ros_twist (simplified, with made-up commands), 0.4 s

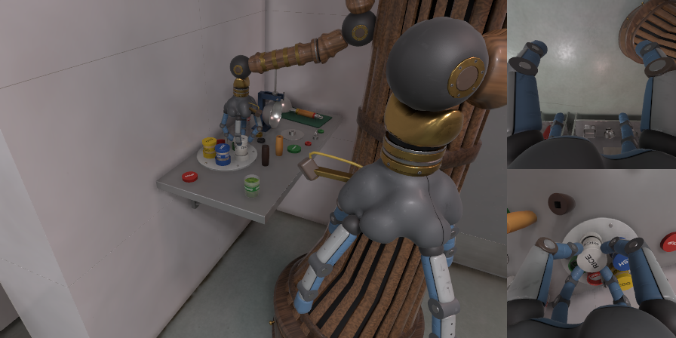R 298 -440 100, 2 -1 -100, 89 -45 3, 53, tips 0 -35 178, 36 0 178, 0 38 178, -36 0 177. L 397 516 361, 0 0 -100, 0 -100 0, 195, tips 0 110 179, 110 0 179, 0 -110 179, -110 0 179. Base. Camera 657 767 733, -27 -80 -53, -95 33 -1

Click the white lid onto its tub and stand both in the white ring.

right_twist: {linear: {x: -0.001, y: 0.000, z: -0.011}, angular: {x: 0.00, y: 0.00, z: 0.00}}
right_gripper: {position: 0.038}
right_thumb: {thumb_x: 0.000, thumb_y: 0.000, thumb_z: 0.000}
right_index: {index_x: 0.000, index_y: 0.000, index_z: 0.000}
right_middle: {middle_x: 0.000, middle_y: 0.000, middle_z: 0.000}
right_ring: {ring_x: 0.000, ring_y: 0.000, ring_z: 0.000}
left_twist: {linear: {x: 0.000, y: 0.000, z: 0.000}, angular: {x: 0.00, y: 0.00, z: 0.00}}
left_gripper: {position: 0.195}
left_thumb: {thumb_x: 0.000, thumb_y: 0.000, thumb_z: 0.000}
left_index: {index_x: 0.000, index_y: 0.000, index_z: 0.000}
left_middle: {middle_x: 0.000, middle_y: 0.000, middle_z: 0.000}
left_ring: {ring_x: 0.000, ring_y: 0.000, ring_z: 0.000}
cmd_vel: {linear: {x: 0.000, y: 0.000}, angular: {z: 0.000}}
